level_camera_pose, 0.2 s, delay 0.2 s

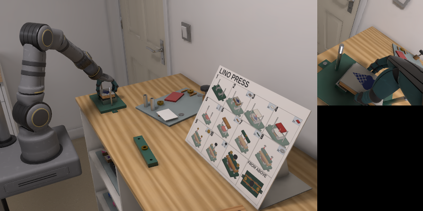R -287 647 1533, -17 96 20, 91 8 40, 54, tips 13 5 105, 20 72 105, 6 72 106. Base. Camera 1652, -3 43 90, 100 7 0
R428662633483596520591508540054t500500500i500500500m500500500 B500500500

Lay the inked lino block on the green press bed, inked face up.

R428663634482596523591508540039t501507500i500496500m500496500
